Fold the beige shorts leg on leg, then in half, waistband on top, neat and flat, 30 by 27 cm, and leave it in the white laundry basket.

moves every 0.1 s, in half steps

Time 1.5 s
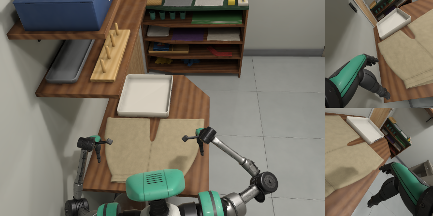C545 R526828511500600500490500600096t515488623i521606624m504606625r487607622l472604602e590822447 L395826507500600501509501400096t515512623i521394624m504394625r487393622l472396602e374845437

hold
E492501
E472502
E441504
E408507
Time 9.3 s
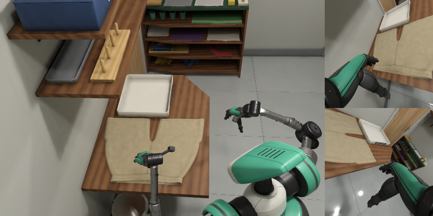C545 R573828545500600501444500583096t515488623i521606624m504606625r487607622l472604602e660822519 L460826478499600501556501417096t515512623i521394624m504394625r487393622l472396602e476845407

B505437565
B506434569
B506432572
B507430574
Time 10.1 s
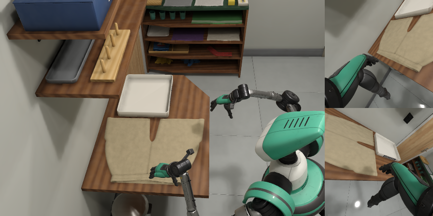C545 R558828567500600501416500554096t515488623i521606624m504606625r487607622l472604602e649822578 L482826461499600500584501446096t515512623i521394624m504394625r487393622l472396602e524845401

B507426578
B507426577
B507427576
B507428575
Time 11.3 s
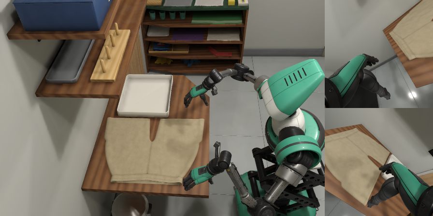C545 R525828584500600500400500498096t515488623i521606624m504606625r487607622l472604602e594822644 L519826454499600500600501501096t515512623i521394624m504394625r487393622l472396602e588845427

B503459542
B502464537
B502469532
B501475527
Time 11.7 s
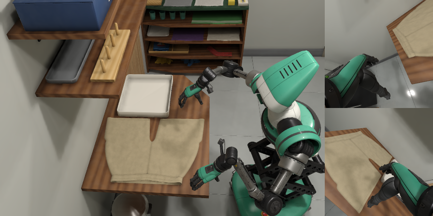C545 R518828586500600500401500487096t515488623i521606624m504606625r487607622l472604602e580822652 L527826455499600499599501512096t515512623i521394624m504394625r487393622l472396602e597845436

B501481521
B501486515
B501492508
hold
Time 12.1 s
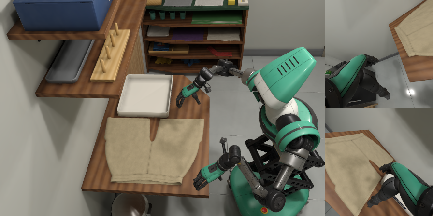C545 R515828586500600500401500483096t515488623i521606624m504606625r487607622l472604602e574822655 L530826456499600499599501516096t515512623i521394624m504394625r487393622l472396602e601845440

hold
hold
hold
hold
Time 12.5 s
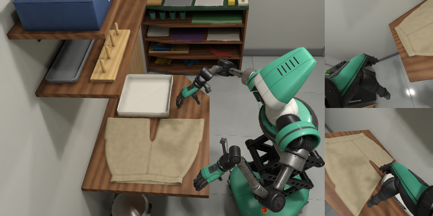C545 R515828585500600501402500483096t515488623i521606624m504606625r487607622l472604602e574822655 L530826455499600500599501517096t515512623i521394624m504394625r487393622l472396602e601845440

hold
R500508500e500504502 L500508500e498508498
R498524500e497516504 L498526500e497524495
R498544500500500498500e493534505 L496546499500500498500e493542493
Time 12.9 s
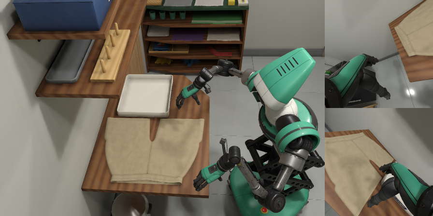C545 R515830585500600501401500483096t515488623i521606624m504606625r487607622l472604602e574823655 L530828456499600499599501517096t515512623i521394624m504394625r487393622l472396602e601847440

R496556499e493544507 L496556499e493552491
R496558499e493546507 L498556500500500498500e496552485
R498552500e491546507 L500550500e498546479
R502546500e487548504 L500546500e496542477
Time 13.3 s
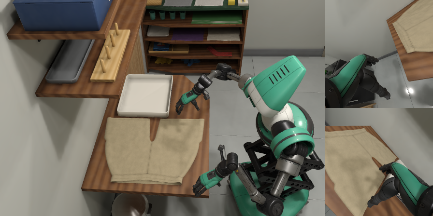C545 R514842585501600501401501483096t515488623i521606624m504606625r487607622l472604602e573832657 L529840455501600500599499517096t515512623i521394624m504394625r487393622l472396602e600857437

R502542500e485550504 L500544500e494542477
R502542500e486552502 L500542498e494540477
R500538500e484550501 L502536500e492538476
R502532500e482548501 L504530501500500502500e490534478
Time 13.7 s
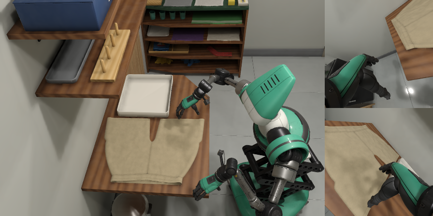C545 R514851585500600501402501483096t515488623i521606624m504606625r487607622l472604602e570843657 L529849455501600500599499516096t515512623i521394624m504394625r487393622l472396602e599865432

R504518503e478544498 L504518501e483530481
R506502501500500502500 L504502501500500502500e488512488
hold
L504494501
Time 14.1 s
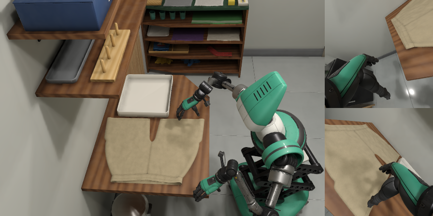C545 R514853585499600500401499483096t515488623i521606624m504606625r487607622l472604602e567848657 L529850456499600499599501517096t515512623i521394624m504394625r487393622l472396602e597868429

hold
hold
hold
E496492
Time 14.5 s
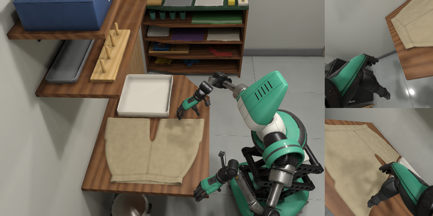C545 R515853585499600500401500483096t515488623i521606624m504606625r487607622l472604602e568848657 L530851456499600499599501517096t515512623i521394624m504394625r487393622l472396602e597869429

E485472
E473448
R500500500 L500500500 E467435
E472444
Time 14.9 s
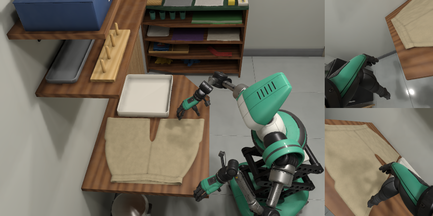C545 R515853585500600500401500483096t515488623i521606624m504606625r487607622l472604602e568848657 L529851456500600499599501517096t515512623i521394624m504394625r487393622l472396602e597869429

hold
hold
hold
hold
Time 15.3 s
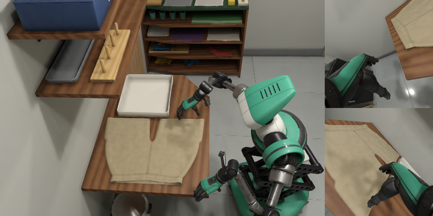C545 R515853585500600500401500483096t515488623i521606624m504606625r487607622l472604602e568848657 L529851456500600499599501517096t515512623i521394624m504394625r487393622l472396602e597869429

hold
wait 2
B502500500
B506500500
B513499499
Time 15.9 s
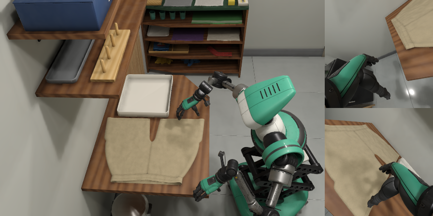C545 R514853585499600500401499483096t515488623i521606624m504606625r487607622l472604602e567848657 L529851456499600499599501517096t515512623i521394624m504394625r487393622l472396602e596869429

B520499499
B526498499
B530498499
B534497498
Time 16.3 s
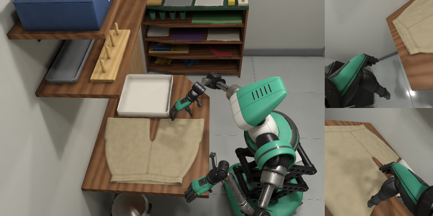C545 R503853585500600500401500483096t515488623i521606624m504606625r487607622l472604602e558848656 L517851455499600499599501516096t515512623i521394624m504394625r487393622l472396602e586869428

B537497498
B538497498
B538497498
B537497498
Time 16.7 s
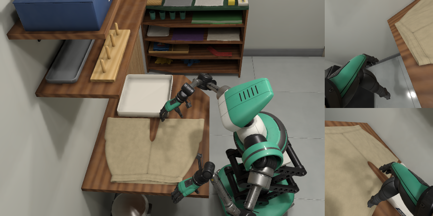C545 R488853584500600501401500484096t515488623i521606624m504606625r487607622l472604602e543848656 L501851454500600499599500516096t515512623i521394624m504394625r487393622l472396602e571869427

B535497498
B531498498
B527498498
B522499499
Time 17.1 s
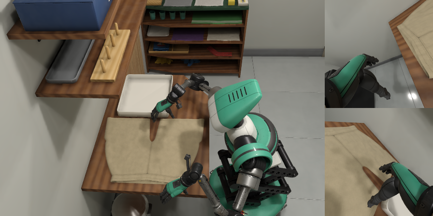C545 R475853584500600501401500484096t515488623i521606624m504606625r487607622l472604602e531848655 L488851454500600499599500515096t515512623i521394624m504394625r487393622l472396602e557869427

B515499500
B508499500
hold
hold
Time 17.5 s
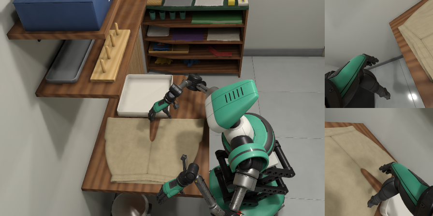C545 R473853584500600500401500484096t515488623i521606624m504606625r487607622l472604602e526848655 L485851454500600499599500515096t515512623i521394624m504394625r487393622l472396602e552869426

hold
hold
hold
hold
hold
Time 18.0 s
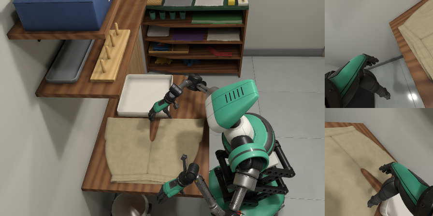C545 R473853584500600500401500484096t515488623i521606624m504606625r487607622l472604602e527848655 L485851454500600499599501515096t515512623i521394624m504394625r487393622l472396602e553869426

R486500504500502500500t500502501i500498501m500497500r500497500l500498501 L488500510500502500500t500498501i500502501m500503500r500503500l500502501e496488496
R470500509500504500500t500508501i500492501m500492500r500492500l500494503 L471500519t500492501i500508501m500508500r500508500l500506503e492476494
R458502513500504500500t500511501i500489501m500488500r500488500l500492504 L459500527500504500500t500489501i500511501m500512500r500512500l500508504e484470496
R452500515500506500500t500512500i500487500m500488500r500488500 L453500531t500488500i500513500m500512500r500512500e480470499
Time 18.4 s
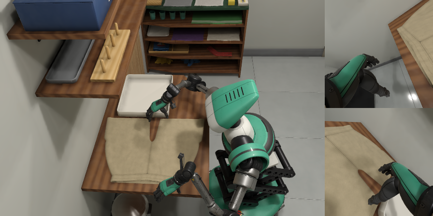C545 R468853585500600500401500486088t515495624i521598626m504599625r488599622l472599605e525848654 L481851457500600499599500514088t515505624i521402626m504401625r487401622l472401605e551865426

R448502517500506500500t500512500i500489500m500488500r500488500l501496502 L449504535500504500500t500488500i500511500m500512500r500512500l500504502e476468499
R441502518500506502500t500513500i500488500m500488500r500488500l501493503 L443504536500506502500t500487500i500512500m500512500r500512500l501507503e474464501
R435504520500506502500t500514500i500488500m500488500r500488500l501488503 L439506538500506502500t500486500i500512500m500512500r500512500l501512503e468470509
R431504522500508502500t500513500i500488500m500488500r500488500l500491502 L437506542502506502500t500487500i500512500m500512500r500512500l500516502e459484523
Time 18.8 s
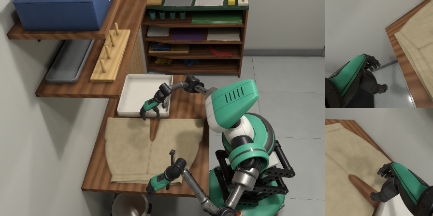C545 R456854589500600500400500490058t515510624i521583625m504584625r488584622l473590609e522850651 L469852464500600499599500510058t515490624i521417625m504416625r488416622l473410609e545858426

R429504522500508502500t500511500i500489500m500488500r500489500l500490500 L433508544502506502500t500489500i500511500m500511500r500511500l500513500
R427506522500508502500t500505500i500497500m500498500r500494500l500491500 L431510546502508502500t500495500i500503500m500502500r500506500l500507500
R425508522500508502500t500498500i500498500m500499500r500499500l500499500 L429512546500508502500t500502500i500501500m500501500r500501500l500501500
R423510522500508502500t500502500i500498500m500498500r500498500l500497500 L429514546500508502500t500498500i500502500m500503500r500502500l500503500
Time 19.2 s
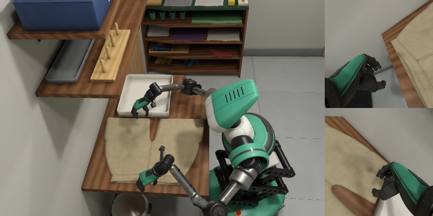C545 R441855593499600500400499496041t515519624i521575626m504576625r488574622l473579609e517851646 L455854473500600500600500505041t515481624i521425625m504423625r488425622l473422609e535857434

R423510522500508502500t500507499i500494499m500495499l500496500 L427514548500506502500t500493499i500506499m500504499
R423510522500508502500t500501500i500498500m500498500r500498500l500499500 L427514548500506502500t500499500i500502500m500502500l500501500
R425510522500508502500t500503500i500498500m500499500l500497500 L429516548500508502500t500497500i500502500m500501500l500501500
R425512520500508502500t500498500i500502500 L429518546500508504500t500502500i500498500
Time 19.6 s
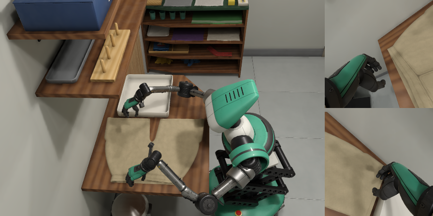C545 R427857597499600500400499501035t515522624i521571625m504573625r488573622l473578609e511850640 L442856481500600500600500501035t515478624i521429625m504427625r488427622l473424609e526855445

R427514520500506504500i500501500 L431520544500506504500i500499500
R429520518502506504500t500499500 L433520542500506502500t500501500
R431524518502506502500 L437524540502506502500
R436526516500506502500 L439526538502506504500
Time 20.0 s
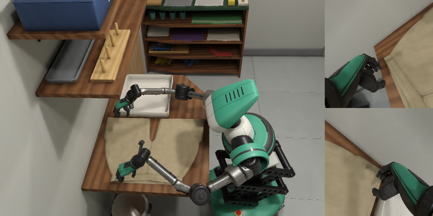C545 R411861602499600500400499506036t515521624i521572625m504572625r488573622l473575609e506849633 L427861491499600500600501496036t515479624i521428625m504428625r488427622l473425609e519852456

R440526516 L443530536500506504500
R444526514500504504500 L447530535500506502500
R448526513502504504500 L453528531500506502500
R454526511502504502500 L457530527500506502500
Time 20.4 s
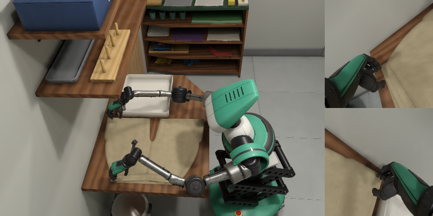C545 R399867605498600500400498509036t515521624i521572625m504572625r488573622l473575609e501847625 L416867498498600500600502492036t515479624i521428625m504428625r488427622l473425609e514850466

R460520509500504502500 L463526523
R468516509 L469522519500502502500
R482510506 L484510514
R494504502
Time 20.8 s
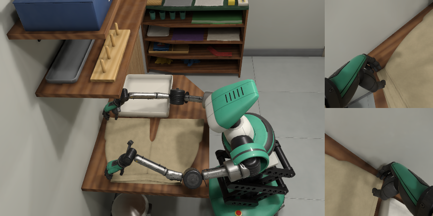C545 R392871607497600500401497510036t515521624i521572625m504572625r488573622l473575609e498845619 L409872502497600500599503489036t515479624i521428625m504428625r488427622l473425609e512847474

L500500500
hold
hold
R494502504 L496502500
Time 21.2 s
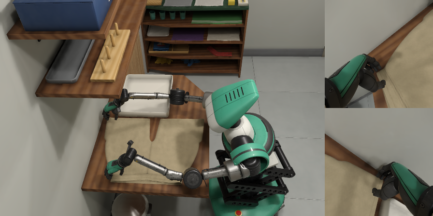C545 R392871607497600500401497510036t515521624i521572625m504572625r488573622l473575609e498845619 L409872502497600500599503490036t515479624i521428625m504428625r488427622l473425609e512847474

R488506506500502500500 L490504498502502500500
R484508506 L484508498
R484512506 L484512498
R484516506 L486514500500500498500
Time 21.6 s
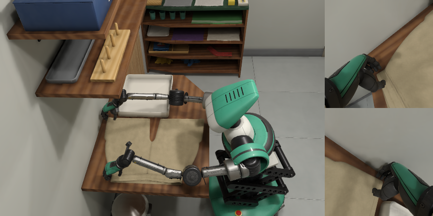C545 R390872608497600500401497511036t515521624i521572625m504572625r488573622l473575609e497843615 L407873501497600501599503489036t515479624i521428625m504428625r488427622l473425609e512845477

R486518506 L488516500
R490520504 L492516500
R494522502 L494518500
R496520500 L498518502
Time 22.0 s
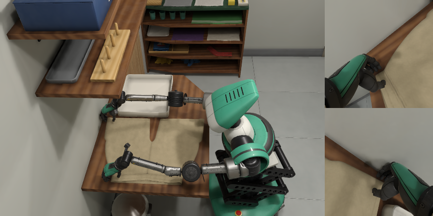C545 R387877609497600500401497511036t515521624i521572625m504572625r488573622l473575609e496842611 L405877501498600501599502489036t515479624i521428625m504428625r488427622l473425609e511842481

R498516500 L498514500
hold
R500502500 L500502500
hold
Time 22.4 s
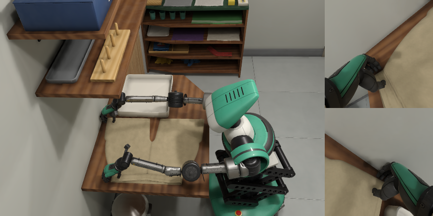C545 R386879609497600500401497511036t515521624i521572625m504572625r488573622l473575609e496843610 L404879501498600501599502489036t515479624i521428625m504428625r488427622l473425609e511843482

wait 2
R500500500
R500502500
R500506500 L500504500
R500508500 L500506500t500499501
R500508500
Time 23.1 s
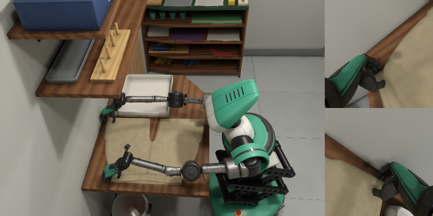C545 R387879609497600500401497511036t515521624i521572625m504572625r488573622l473575609e496843610 L404879502498600501599502489036t515479624i521428625m504428625r488427622l473425609e511843482

Rt500500501
L498508498
R498510500
Lt500501500
R498510502t501499500
hold
Rt502498500 Lt500502500
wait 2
R498508500t501504500i500495500m500495500r500495500l500495500 Lt500495500i500505500m500505500r500505500l500505500
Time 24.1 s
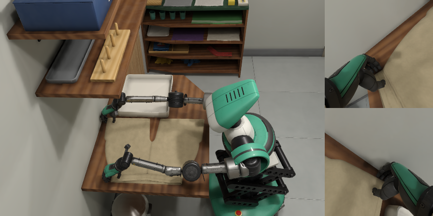C545 R387880609497600500401497511035t515522624i521572625m504572625r488573622l473575609e496843610 L405879502498600501599502489035t515478624i521428625m504428625r488427622l473425609e511843482

R500508500t500504500 L500508498
R502508500i500495500m500495500r500495500l500495500 L504508498i500505500m500505500r500505500l500505500
R504508500t501504500i500495500m500495500r500495500l500495500 L504508498t500494500i500505500m500505500r500505500l500505500
R504508500t501504500i500495500m500495500r500495500l500495500 L502510498t500495500i500505500m500505500r500505500l500505500
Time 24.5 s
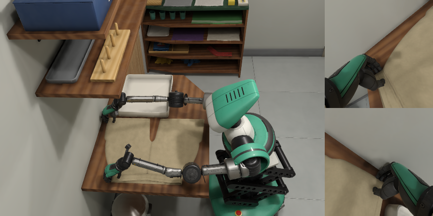C545 R388879609497600500401497511026t514525624i521566625m504567625r488567622l473569609e496844612 L405879501498600501599502489026t515474625i521433625m504433625r488433622l472431609e512845480

R504510500i500495500m500495500r500495500l500495500 L502510498t500495500i500505500m500505500r500505500l500505500
Rt501504500i500495500m500495500r500495500l500495500 L504510498t500494500i500505500m500505500r500505500l500505500
R502510500i500495500m500495500r500495500l500495500 L504510498t500494500i500505500m500505500r500505500l500505500
R504510500t500503500i500495500m500495500r500495500l500495500 L504510498t500494500i500505500m500506500r500505500l500505500
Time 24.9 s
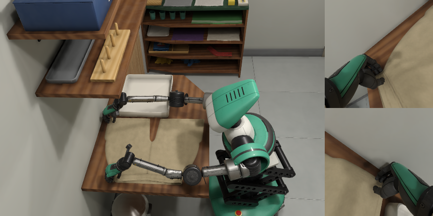C545 R388880609497600500401497511016t515529624i521560626m504561625r488560622l472563609e497845614 L406879501498600501599502488016t515470625i521439626m504439626r488440622l472437609e512847478

R504510500t500504500i500495500m500495500r500494500l500495500 L502510498t500493500i500506500m500506500r500505500l500505500
R504510500i500494500m500495500r500494500l500495500 L502510498t500493500i500506500m500506500r500505500l500505500
R504510500t500503501i500494500m500495500r500494500l500495500 L504510498t501492499i500506499m500506499r500505500l500505500
Rt500504500i500493499m500494499r500494500l500494500 Lt501497499i500507499m500506499r500505500l500505500
